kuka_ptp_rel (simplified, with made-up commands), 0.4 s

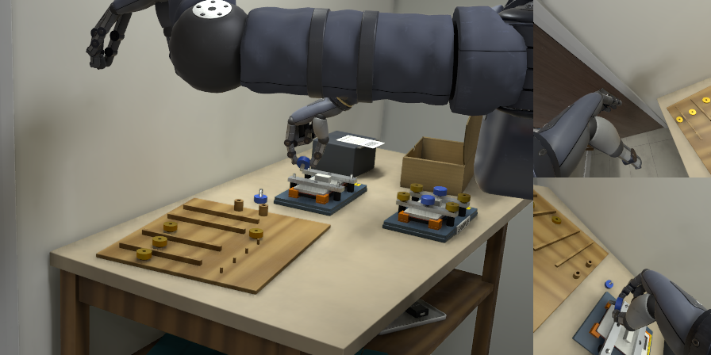R joints 37 85 -61 90 77 -29 12, 499 -531 100, 2 0 -100, 100 -1 2, 12, tips 14 28 124, 15 65 125, 7 45 63, -10 42 56, -22 42 51. L joints 86 12 -67 86 49 -97 62, 611 -3 358, 0 0 -100, -100 0 0, 96, tips 15 12 123, 21 -106 124, 4 -106 125, -13 -107 122, -28 -104 102. Torso joints 750. Base. Camera 72 1142 578, 28 -92 -29, -95 -30 6

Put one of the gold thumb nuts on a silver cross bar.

R: PTP_REL {A1 0.28, A2 -6.07, A3 1.06, A4 10.64, A5 -37.09, A6 -14.83, A7 22.84}
R: GRIP(0.0)
